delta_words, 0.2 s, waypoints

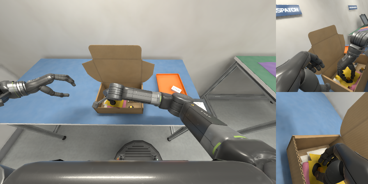R -178 532 317, 0 100 0, -65 0 76, 23, tips 15 28 124, 21 65 125, 3 65 125, -13 66 122, -28 68 110. L -338 360 280, 57 81 16, -47 48 -74, 44, tips 15 -17 124, 21 -76 125, 4 -76 125, -13 -76 122, -28 -78 110. Base. Head 0 52. Camera 1380, 0 81 59, 100 0 0

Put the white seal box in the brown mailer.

R up 7 close 1t500501500i500500500m501500500r500500500l500500500 L right 0 tipaway 0 close 1t500500500r501499499l500500500 B500500500
